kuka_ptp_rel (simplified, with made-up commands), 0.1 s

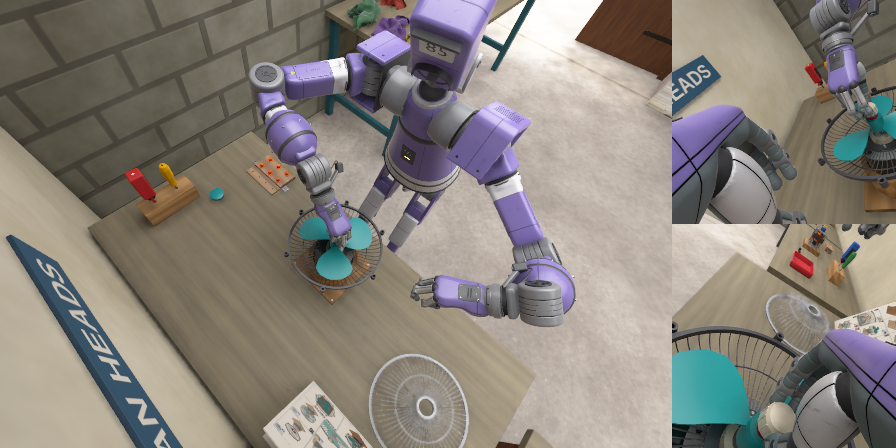R joints 108 35 -99 113 88 -45 -2, 400 31 224, 0 -1 -100, 17 99 -1, 22, tips 14 28 124, 24 65 126, 6 64 125, -10 41 58. L joints 39 60 14 103 106 -89 -39, 420 322 350, 15 -27 -95, -47 83 -31, 28, tips 15 -25 124, 24 -69 125, 6 -68 125, -10 -40 66. Torso joints 492. Base. Camera 760 291 1040, -41 -30 -86, -70 71 8

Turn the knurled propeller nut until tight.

R: PTP_REL {A1 -0.56, A2 -0.40, A3 0.42, A4 3.00, A5 -9.19, A6 -4.28, A7 15.60}
R: GRIP(6.6)
L: GRIP(28.4)
